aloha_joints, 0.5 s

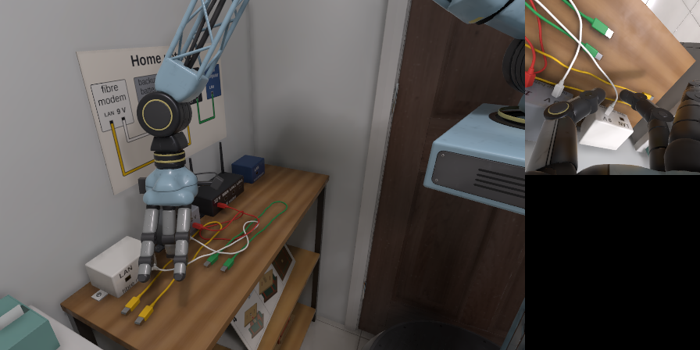R joints -31 51 14 98 -1 31 -96, 550 488 77, -11 14 -98, -72 67 18, 23, tips 0 -24 176, 30 121 160, 0 22 178, -30 122 160. Torso joints 552. Camera 54 731 483, 63 -65 -43, -72 -69 -2
[-0.537, 0.890, 0.240, 1.717, -0.016, 0.547, -1.682, 0.15, 0.000, -0.024, 0.176, 0.030, 0.121, 0.160, 0.000, 0.022, 0.178, -0.030, 0.122, 0.160, 0.552]

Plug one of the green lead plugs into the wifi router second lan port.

[-0.514, 0.859, 0.291, 1.811, -0.303, 0.558, -2.102, 0.15, 0.000, -0.024, 0.176, 0.030, 0.124, 0.157, 0.000, 0.023, 0.177, -0.030, 0.126, 0.156, 0.554]
